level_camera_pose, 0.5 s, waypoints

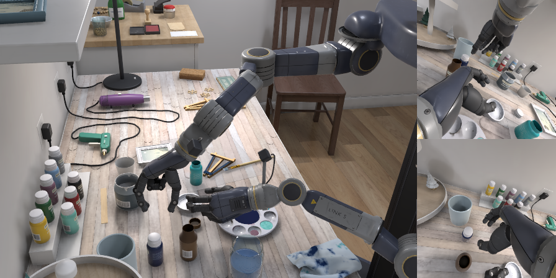R -104 633 730, -4 95 -29, -100 -1 9, 43, tips 15 18 124, 24 76 125, 6 76 125, -10 40 66, -22 40 59. L -10 687 833, -66 41 63, 72 8 69, 48, tips 15 -15 124, 24 -79 125, 7 -78 126, -10 -40 66, -21 -39 60. Camera 768, 1 53 85, 100 -2 0
R474658433496595471400499509043t500500500i500500500m500500500r500500500l500500500 L498672458434541563572508569048t500500500i500500500m500500500r500500500l500500500

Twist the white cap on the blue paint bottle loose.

R474664425492594467403500523044l501500500 Lt500501500l500500499
